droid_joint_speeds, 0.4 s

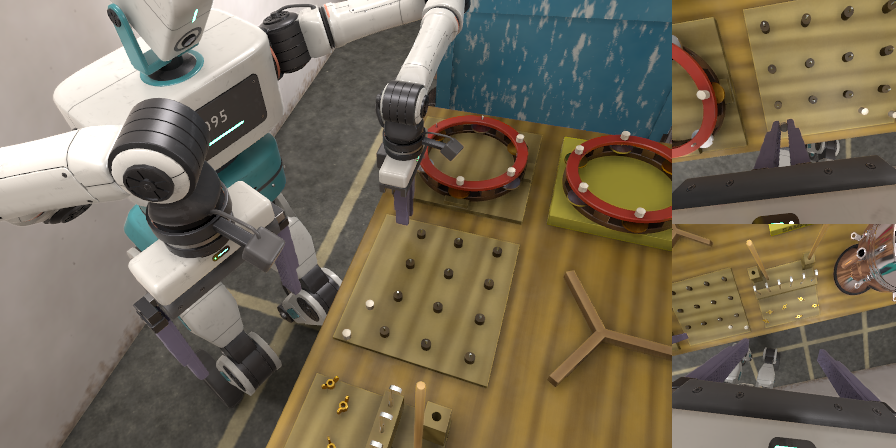R joints 140 29 -118 76 -49 101 -140, 470 -200 318, 0 0 -100, 0 -100 0, 128. L joints 105 53 -103 124 -83 84 -89, 370 203 65, 1 -1 -100, 37 -93 1, 14. Torso joints 245. Base. Camera 782 -298 820, -50 41 -76, 72 69 -11

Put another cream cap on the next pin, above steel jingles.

[0.00, 0.00, 0.00, 0.00, 0.00, 0.00, 0.00, 0.00, 0.04, 0.82, 0.03, 0.08, -0.06, 0.23, -0.70, 1.00, 0.000, 0.000, 0.000, 0.000]
